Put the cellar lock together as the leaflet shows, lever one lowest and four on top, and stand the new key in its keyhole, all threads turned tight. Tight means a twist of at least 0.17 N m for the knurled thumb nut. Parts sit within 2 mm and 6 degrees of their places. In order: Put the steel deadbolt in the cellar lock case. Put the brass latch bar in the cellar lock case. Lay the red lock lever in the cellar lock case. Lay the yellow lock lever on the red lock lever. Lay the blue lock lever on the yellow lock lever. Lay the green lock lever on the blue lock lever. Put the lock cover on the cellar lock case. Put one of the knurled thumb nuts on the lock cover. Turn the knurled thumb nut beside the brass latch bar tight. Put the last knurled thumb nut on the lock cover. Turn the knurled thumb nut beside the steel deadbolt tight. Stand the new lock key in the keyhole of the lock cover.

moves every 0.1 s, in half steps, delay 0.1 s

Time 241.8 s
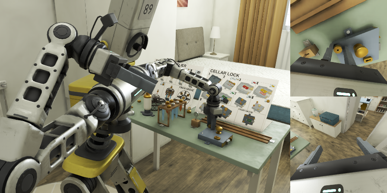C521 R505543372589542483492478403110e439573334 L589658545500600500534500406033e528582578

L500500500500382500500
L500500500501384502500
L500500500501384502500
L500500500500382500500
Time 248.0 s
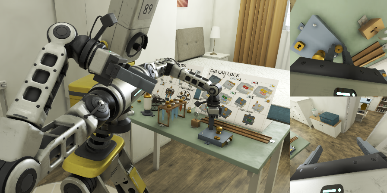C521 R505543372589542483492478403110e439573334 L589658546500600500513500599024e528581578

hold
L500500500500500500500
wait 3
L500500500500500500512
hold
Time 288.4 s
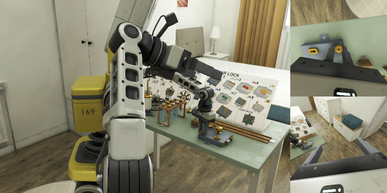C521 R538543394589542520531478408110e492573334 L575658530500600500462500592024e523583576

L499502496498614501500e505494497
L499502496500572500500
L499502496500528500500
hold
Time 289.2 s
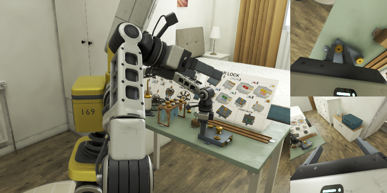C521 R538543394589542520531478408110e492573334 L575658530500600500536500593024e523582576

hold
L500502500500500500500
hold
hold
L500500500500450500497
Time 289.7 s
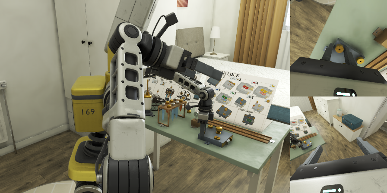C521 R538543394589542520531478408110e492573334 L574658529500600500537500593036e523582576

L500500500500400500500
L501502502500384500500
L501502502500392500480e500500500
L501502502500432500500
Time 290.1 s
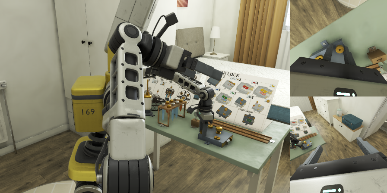C521 R538543394589542520531478408110e492573334 L574658529500600500478500598033e523583576

hold
hold
L502502496499506498500
L501502494499536498500
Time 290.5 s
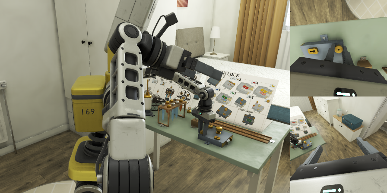C521 R538543394589542520531478408110e492573334 L574658530500600500450500587024e523582576

L501502494500562500500
L502502496498548501500
hold
L501502494500508500500
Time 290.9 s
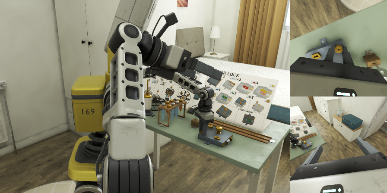C521 R538543394589542520531478408110e492573334 L574658530500600500476500597024e523582576

hold
L501502494500508500500
L501502494499526498500
L499502496497542499500
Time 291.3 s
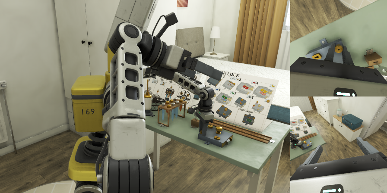C521 R538543394589542520531478408110e492573334 L574658530500600500479500598024e523582576

L499502496498532501500
hold
hold
L501502494500526500500
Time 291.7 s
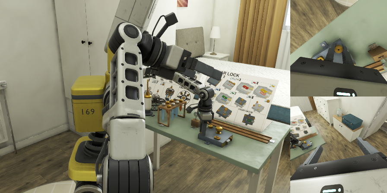C521 R538543394589542520531478408110e492573334 L574658530500600500498500600024e523582576

L501502494500544500500
L501502494500534500500
hold
L499502496
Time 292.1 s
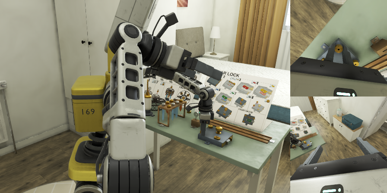C521 R538543394589542520531478408110e492573334 L575658530500600500516500599024e523582576

hold
L499502496498508501500
L499502496498526501500
L499502496500538500500
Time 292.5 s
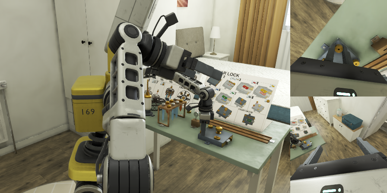C521 R538543394589542520531478408110e492573334 L575658530500600500519500598024e523582576

L498502497499528498500
L498502497500514500500
hold
hold
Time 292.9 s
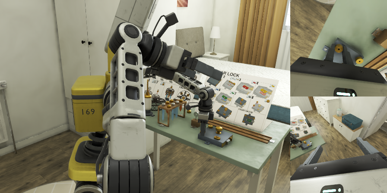C521 R538543394589542520531478408110e492573334 L575658530500600500535500594024e523582576

L500500500500500500500
hold
hold
hold
L500500500500500500512
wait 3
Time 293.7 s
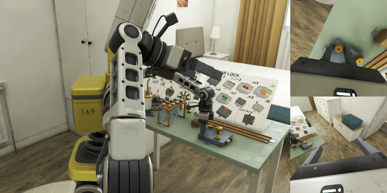C521 R538543394589542520531478408110e492573334 L575658530500600500536500593036e523582576

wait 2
L499480498498500501500
L497460502499494503494
L489450517501464509500
L482450531503434515500
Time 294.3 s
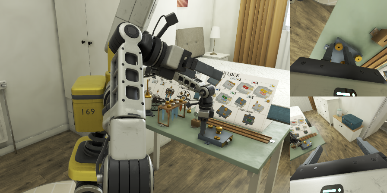C521 R538543394589542520531478408110e492573334 L574654530499600500534500594030e523580576

L478452536501422521500
L479458537499418520500
L480462535496418519500
L481464534493420519500
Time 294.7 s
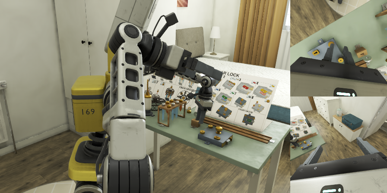C521 R538543394589542520531478408110e492573334 L569642538485599495470501596030e517577581

L485466531489422517500e465488523
L486470530488422515500e459488524
L489478531489424512500
L495482532487426509500
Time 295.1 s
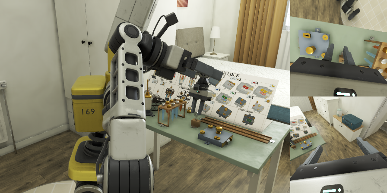C521 R538543394589542520531478408110e492573334 L566635544481596479426501567030e511575585

L499488532485426507500
L502494532486426504500
L506500534487428502500
L507506536486430500500
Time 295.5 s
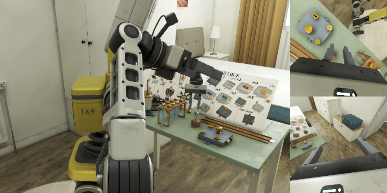C521 R538543394589542520531478408110e492573334 L566632552494592461401500516030e499576589

L511514538487430499500
L513520539489430498500
L514522536490434495500
L514522536491440494500
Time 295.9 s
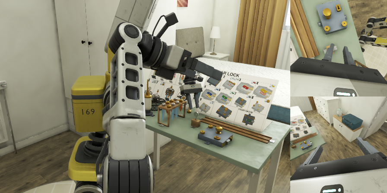C521 R538543394589542520531478408110e492573334 L568635560518587455408500462030e487576592

L511520531494450494500
L509520525497460495500
L505522516498474497500
L503518508499488498500
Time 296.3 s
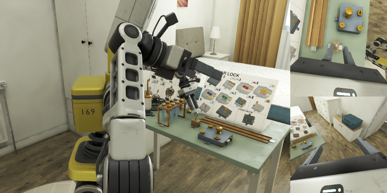C521 R538543394589542520531478408110e492573334 L571640567539584462429500429030e480577593

L501510504500496500500
hold
hold
hold
hold
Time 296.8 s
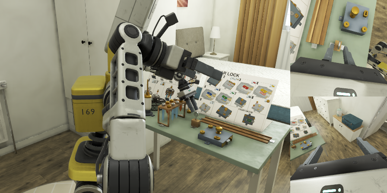C521 R538543394589542520531478408110e492573334 L571642568541584464434500425030e479577593

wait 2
L510508489
L519516481
L516528485
L509536492
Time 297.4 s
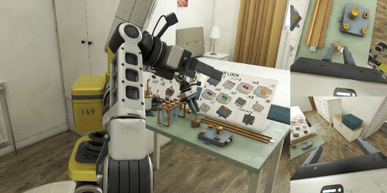C521 R538543394589542520531478408110e492573334 L574645565541584464434500425030e482577593

L504532495
L503520498
L502510499
hold
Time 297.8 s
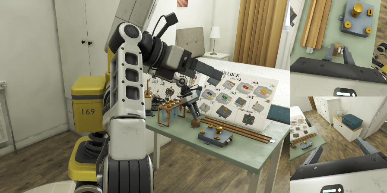C521 R538543394589542520531478408110e492573334 L575651564541584464434500425030e485579593

hold
L500498500500500500470
hold
hold
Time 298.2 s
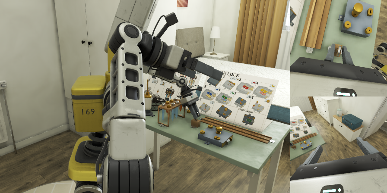C521 R538543394589542520531478408110e492573334 L575651564541584464434500425008e485579592

hold
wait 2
L500480500
L500458500
L499446498
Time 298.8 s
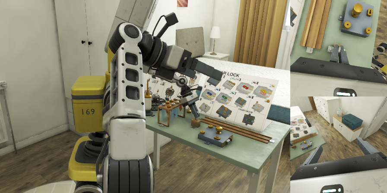C521 R538543394589542520531478408110e492573334 L575649564541584464434500425005e485579593

L504448488500502500500
L521462455499504498500e522494500
L539478420499504498500e546498494
L547488403499502498500e563498490
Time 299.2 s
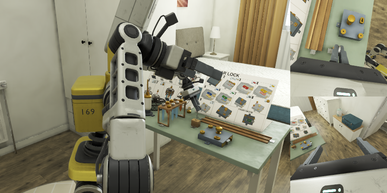C521 R538543394589542520531478408110e492573334 L577639560541583463433500426005e485577593

L544494402496500498500
L538498418496498498500
L530502435499496498500
L519508459
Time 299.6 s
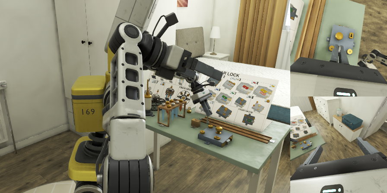C521 R538543394589542520531478408110e492573334 L586637540542582461432500426005e498577590

L509512480499500498500
L503510493
L502504499
hold
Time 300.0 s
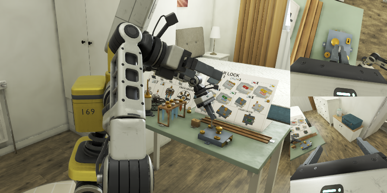C521 R538543394589542520531478408110e492573334 L589639534543582461433500426005e503578588

hold
hold
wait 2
L504502473500498500500
L507504445
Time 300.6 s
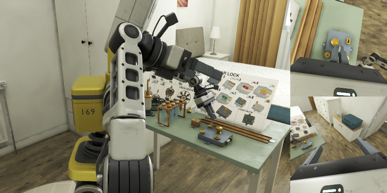C521 R538543394589542520531478408110e492573334 L589639533543582462434500425005e503578588

L508506428
L508506428e544496479
L507508448
L505510471
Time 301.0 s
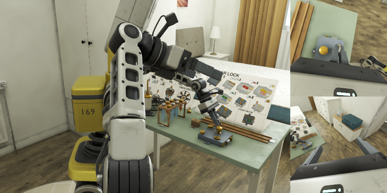C521 R538543394589542520531478408110e492573334 L591641518543582462434500425005e512578584

L501508487
hold
hold
L500500500
L500504500
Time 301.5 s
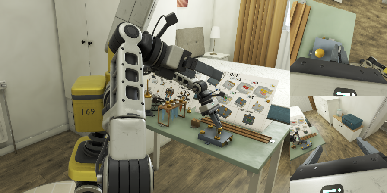C521 R538543394589542520531478408110e492573334 L591642516543582462434500425005e514579582

L498508501
L498510501
L500512500
L500512500
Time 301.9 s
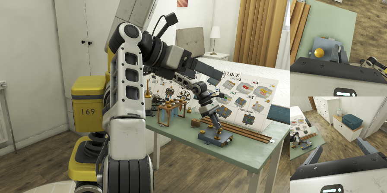C521 R538543394589542520531478408110e492573334 L591644516543582462434500425005e514579582

L500510500500498500500
L500510500
L500510500
L498510501
